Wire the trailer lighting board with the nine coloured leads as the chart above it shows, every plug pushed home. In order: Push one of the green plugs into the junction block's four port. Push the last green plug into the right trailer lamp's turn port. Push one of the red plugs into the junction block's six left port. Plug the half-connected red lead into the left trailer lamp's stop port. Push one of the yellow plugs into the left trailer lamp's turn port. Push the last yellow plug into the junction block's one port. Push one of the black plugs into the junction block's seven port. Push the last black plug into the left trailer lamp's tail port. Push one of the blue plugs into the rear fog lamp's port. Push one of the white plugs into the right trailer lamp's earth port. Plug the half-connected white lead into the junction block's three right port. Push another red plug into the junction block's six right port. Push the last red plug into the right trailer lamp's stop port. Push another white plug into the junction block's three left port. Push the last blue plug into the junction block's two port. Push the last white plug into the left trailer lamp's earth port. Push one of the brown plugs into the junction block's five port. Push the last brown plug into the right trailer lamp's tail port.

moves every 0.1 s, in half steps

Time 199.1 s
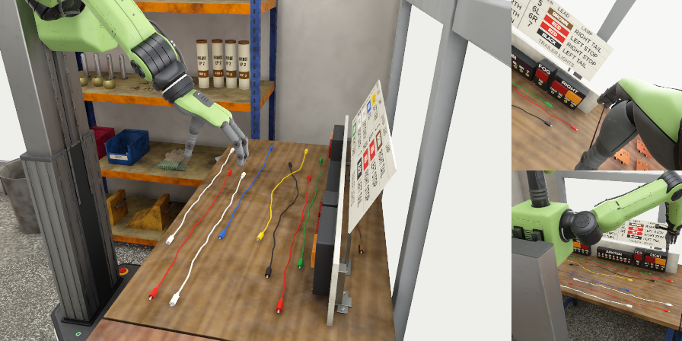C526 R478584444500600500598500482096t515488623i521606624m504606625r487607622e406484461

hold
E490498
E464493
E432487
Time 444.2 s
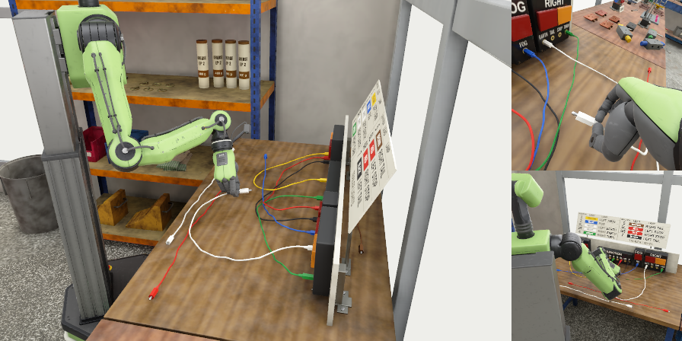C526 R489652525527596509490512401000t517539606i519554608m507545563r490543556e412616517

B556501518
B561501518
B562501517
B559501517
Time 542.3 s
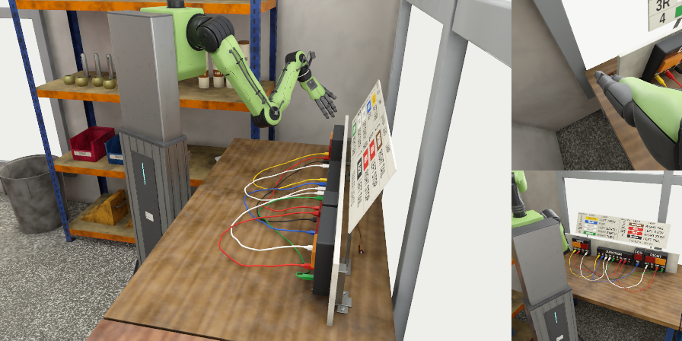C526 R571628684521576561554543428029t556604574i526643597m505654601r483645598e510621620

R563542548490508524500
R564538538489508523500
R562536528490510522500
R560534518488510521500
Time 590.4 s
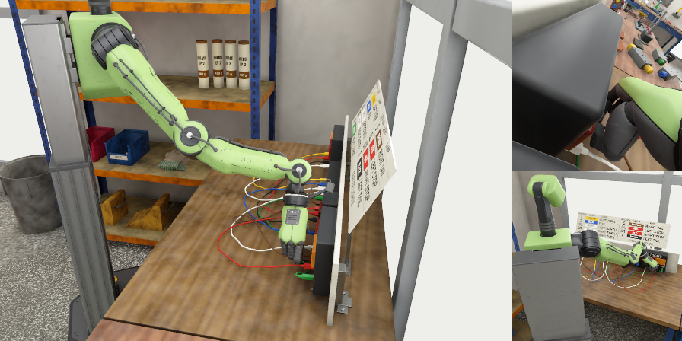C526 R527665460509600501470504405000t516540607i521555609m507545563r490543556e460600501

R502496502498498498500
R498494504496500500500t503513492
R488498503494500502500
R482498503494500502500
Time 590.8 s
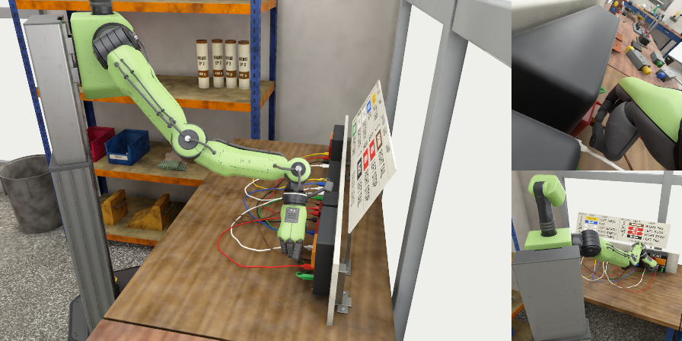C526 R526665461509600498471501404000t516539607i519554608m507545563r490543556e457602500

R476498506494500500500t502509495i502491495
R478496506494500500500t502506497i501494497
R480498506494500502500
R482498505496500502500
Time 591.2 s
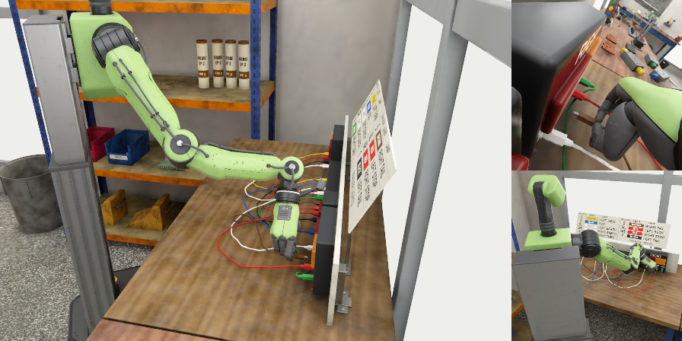C526 R522664462508599494471497404000t517539607i519554609m507545563r490543556e452604498

R488500505
hold
R500500502500500500500
R500500500
R502498500
R514498497502496498500
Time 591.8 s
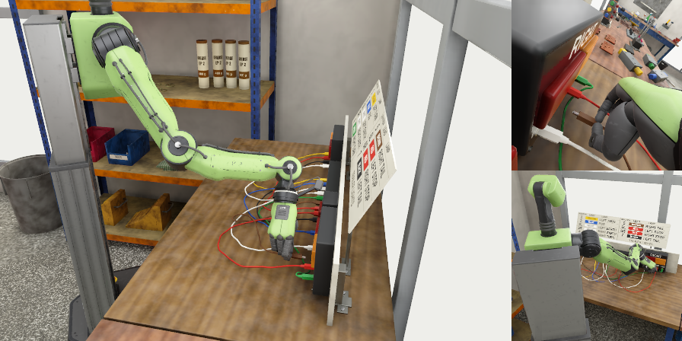C526 R521664462508599493471496404000t517539607i519554609m507545563r490543556e451605497

R528496496504494496500
R528496496504494496500
R522498496504496498500
R516498497
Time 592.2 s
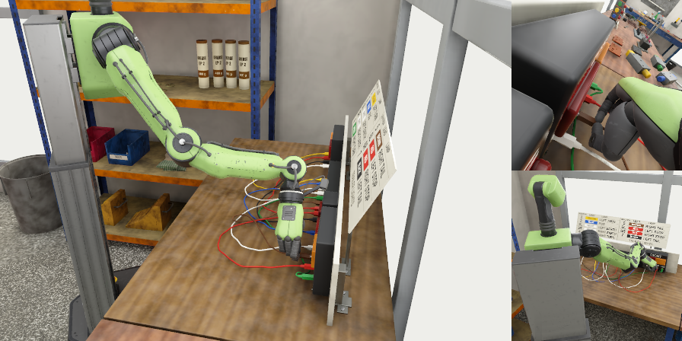C526 R526664461511599497474499403000t517539607i519554609m507545563r490543556e454603499

R512498499502498498500
R512498499502500498500
R510500499502500500500
R510500499502500500500t502508495i502492495
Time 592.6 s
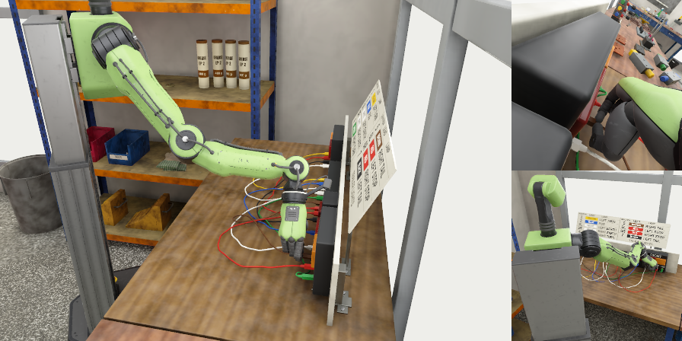C526 R528663461511599499475501403000t516539607i519555609m507545563r490543556e457602500

Rt502509494i502491494
R506498500t502511494i502490494
Rt503512493i502488493
R506498500t503514492i503487492
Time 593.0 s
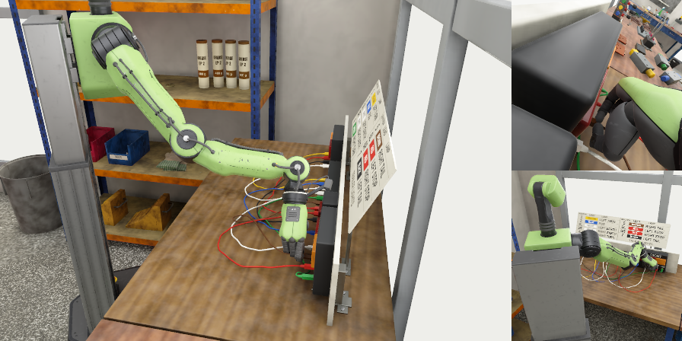C526 R528664461511599499475502403000t516539607i519555609m507545563r490543556e457602500

R510498499502500498500
R516496499
R518496499502498498500
R522496500504498496500
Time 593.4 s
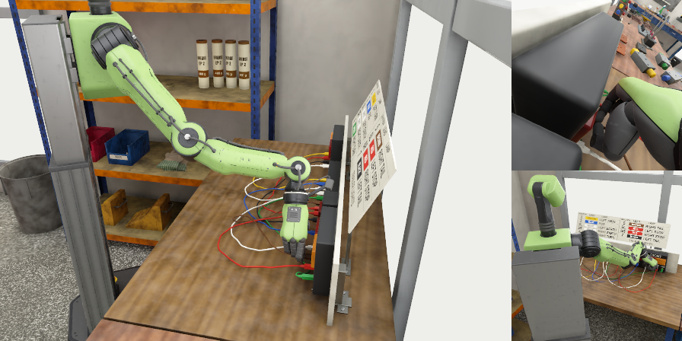C526 R529664461511599500475503403000t516540607i519555609m507545563r490543556e458601501

R526494500
R528494500504498496500
hold
hold
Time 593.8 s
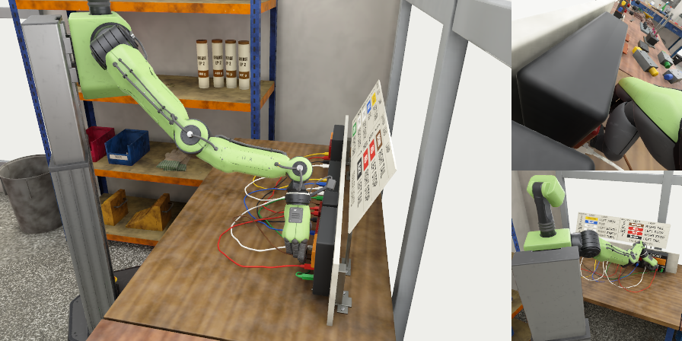C526 R530664461512599502474505403000t516540607i518555609m507545563r490543556e460599502

Ri503486490
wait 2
R510498497498498498500
R502502496498498500500i503486491
R498502496498498502500t503509494i502490493m500499503r500499502
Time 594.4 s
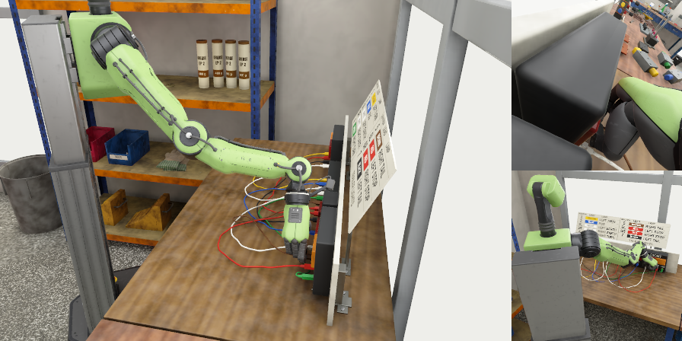C526 R530664461512599501475504403000t516540607i519555609m507545563r490543556e459600501

R498502498498500502500t502501497i500499497m500498507r500499505
Rt502495500i500505499m500499507r500496508
R498500498t501494500i499506500r500498507
Rt501494500i499505500m500500502r500499505
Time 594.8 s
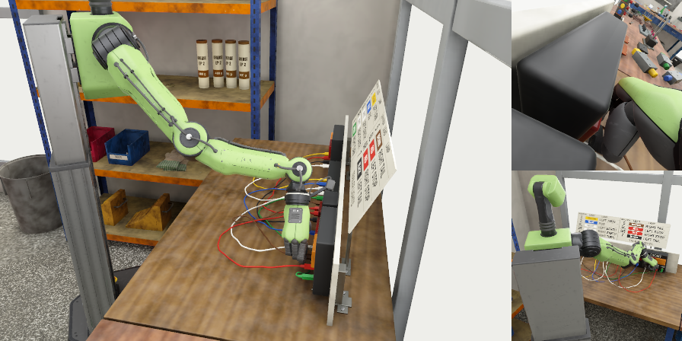C526 R530664461512599500475503403000t517536606i518559608m507544570r490540563e459600501

Rt501496500m500500502
Rt500499500i500500499m500500502
R500500500i500500501m500500502r500500501
R496492500500502502500t500501500m500500502
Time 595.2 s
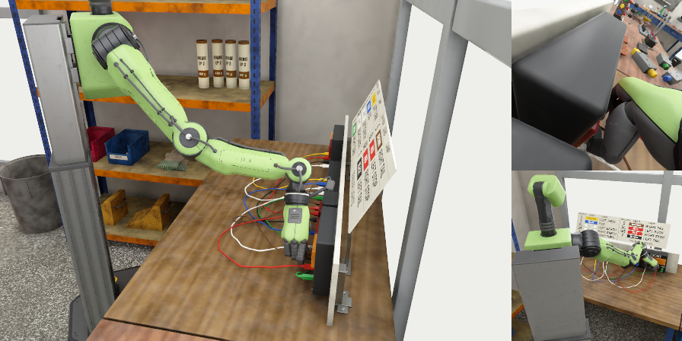C526 R529664460511599500474503403004t518533606i518560608m507543572r490540566e459600501

R486476499499506508500t500501500m500500502
R471458488497512514500t500492501i499509500
R456442474494518521500t499484502i498517499
R444440454492520521500t497481508i497523510
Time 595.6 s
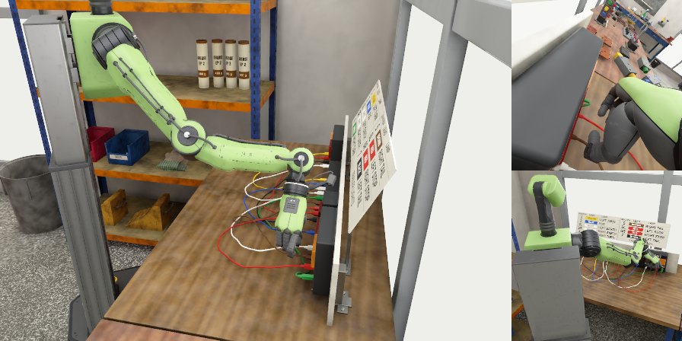C526 R522654456500600496465496406021t517522608i517573609m507543574r490540566e458598498

R439452439488518519500t498480515i498524517
R438466427487514517500t499473515i499522515
R444478424487512513500t501474508i501516506
R452488432487508509500t500483501i501511499
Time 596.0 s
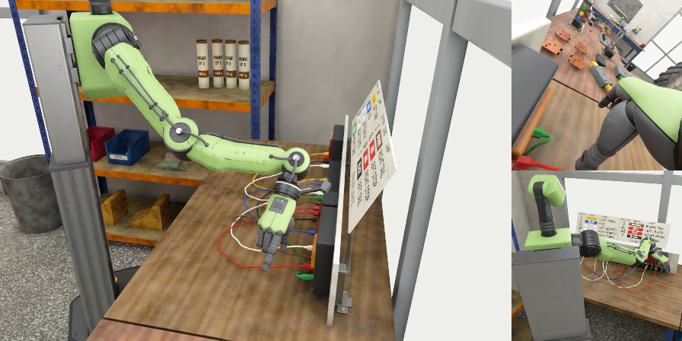C526 R509648441488599488457484411066t516492624i515601625m507543574r490540566e455595490

R467496447488502505500t499493498
R481502467
R491500487496500500500
hold
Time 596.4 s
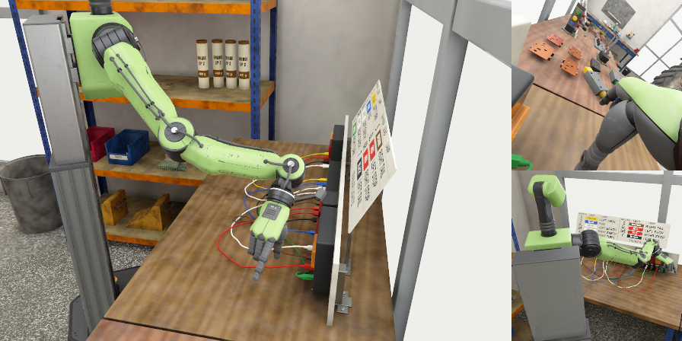C526 R506648435487598483457479412072t515487623i516605624m507543574r490540566e453594487

hold
hold
hold
hold
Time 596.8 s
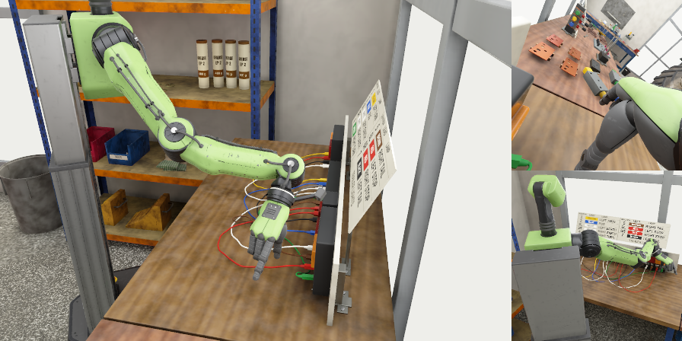C526 R506648435487598483457479412072t515488623i516605624m507543574r490540566e453594487

hold
hold
hold
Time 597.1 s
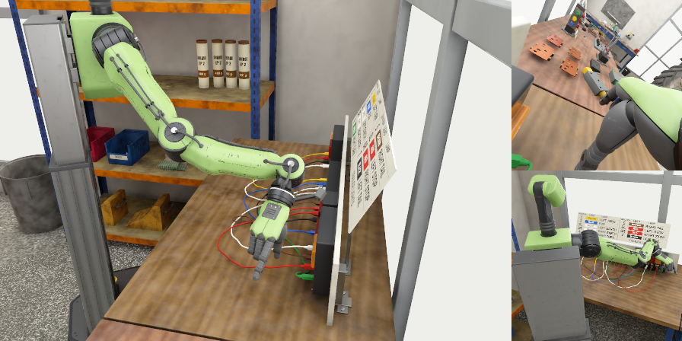C526 R506648435487598483457479412072t515488623i516605624m507543574r490540566e453594487

hold
R500500500
done
